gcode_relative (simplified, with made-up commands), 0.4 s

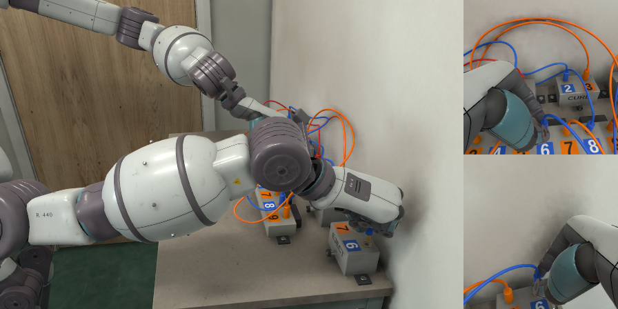R 865 -538 942, 34 33 -88, 80 -59 9, 0, tips 20 44 154, 24 71 156, 9 56 78. L 773 -263 921, 1 -45 -89, -99 -12 5, 0, tips 19 -44 153, 24 -71 156, 9 -56 79. Camera 537 -1015 1372, 16 87 -47, 98 -19 -2

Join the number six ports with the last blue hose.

T1 G91 G1 X0.5 Y0.0 Z-11.4 A1.2 B1.2 C0.0 S0.0
T2 G91 G1 X1.2 Y1.0 Z-11.6 A-1.8 B0.6 C0.0 S0.0
